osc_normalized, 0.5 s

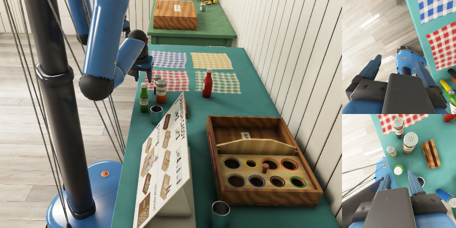R 229 -85 186, 26 27 -93, 71 -70 0, 48. L 369 400 167, 0 0 -100, 30 -95 0, 94. Base. Camera -358 -1095 799, 49 66 -57, 82 -57 4

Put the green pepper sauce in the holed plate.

[0.049, 0.066, -0.193, 0.000, 0.000, 0.000, -0.02, 0.000, 0.000, 0.000, 0.000, 0.000, 0.000, -1.00, 0.000, 0.000, 0.000]
